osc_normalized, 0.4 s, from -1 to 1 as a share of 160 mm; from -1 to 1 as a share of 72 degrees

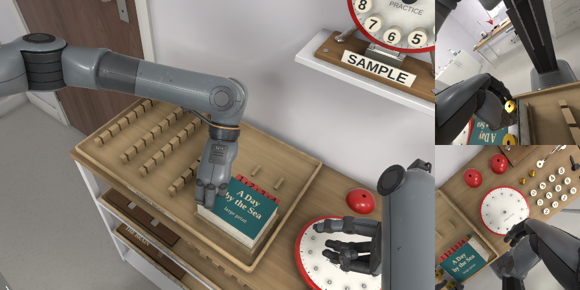R 534 -315 168, -28 81 -52, 16 -50 -85, 45, tips 17 16 123, 26 78 125, 6 78 124, -13 40 66. L 493 -61 101, 0 1 -100, 86 51 0, 29, tips 18 -24 123, 26 -69 125, 6 -69 124, -14 -43 56. Base. Camera 194 -340 727, 50 43 -75, 67 -74 2

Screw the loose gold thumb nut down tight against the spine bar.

[0.000, 0.000, 0.000, 0.000, 0.000, 0.000, 0.06, 0.000, 0.000, 0.000, 0.000, 0.000, 0.000, 0.000, 0.000, 0.000, 0.000, 0.000, 0.000, 0.000, 0.007, -0.003, 0.003, -0.004, 0.557, 0.34, -0.007, 0.000, 0.000, 0.001, -0.009, 0.000, 0.000, -0.009, 0.006, 0.000, 0.016, 0.052, 0.000, 0.000, 0.001]
